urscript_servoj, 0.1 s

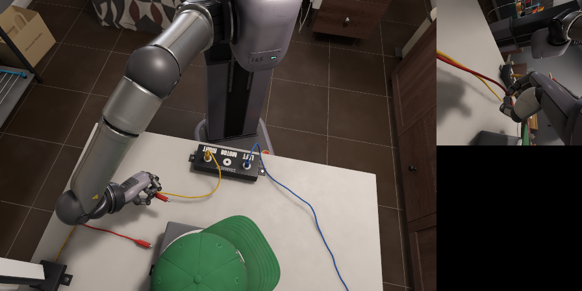R joints 118 22 -35 71 -141 102 -25, 407 -339 68, 19 45 -87, -76 63 16, 0, tips 14 30 90, 16 44 92, 6 38 53, -9 36 47. Torso joints 728. Base. Camera 652 -241 755, -45 10 -89, 19 98 2
servoj([2.0645, 0.3838, -0.6196, 1.2428, -2.4658, 1.7885, -0.4358])
rq_move(255)
set_thumb([0.014, 0.030, 0.090])
set_index([0.016, 0.044, 0.092])
set_middle([0.006, 0.038, 0.053])
set_ring([-0.009, 0.036, 0.047])
set_torso([0.728])
set_base([0.000, 0.000, 0.0000])

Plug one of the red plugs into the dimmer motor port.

servoj([2.1816, 0.2038, -0.7194, 1.4847, -2.4383, 1.8239, -0.1499])
rq_move(253)
set_thumb([0.015, 0.039, 0.087])
set_index([0.017, 0.037, 0.088])
